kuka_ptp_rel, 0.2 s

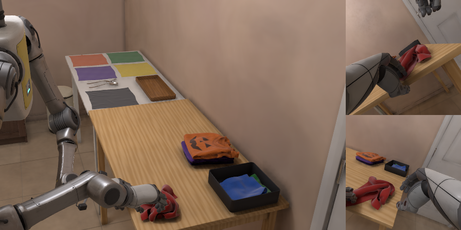R joints -14 44 -16 124 31 -38 31, 484 -313 903, 20 37 -91, 97 8 25, 35, tips 14 25 135, 25 76 136, 7 76 135, -11 77 132. L joints 26 -4 -97 68 -38 -95 114, 434 -140 783, 51 8 -86, -85 -12 -51, 30, tips 15 -29 134, 25 -74 136, 6 -75 135, -12 -73 131. Torso joints 850. Base. Camera 289 -1330 1747, 23 87 -44, 97 -23 4

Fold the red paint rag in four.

R: GRIP(34.6)
L: PTP_REL {A1 -0.21, A2 -0.26, A3 -0.65, A4 -0.82, A5 -1.00, A6 -0.36, A7 0.93}
L: GRIP(22.7)
L: SET_thumb({thumb_x 1.3, thumb_y -2.4, thumb_z 0.1})
L: SET_index({index_x 0.1, index_y 1.1, index_z 0.2})
L: SET_middle({middle_x 0.0, middle_y 2.7, middle_z 0.1})
L: SET_ring({ring_x 0.0, ring_y 1.4, ring_z 0.0})
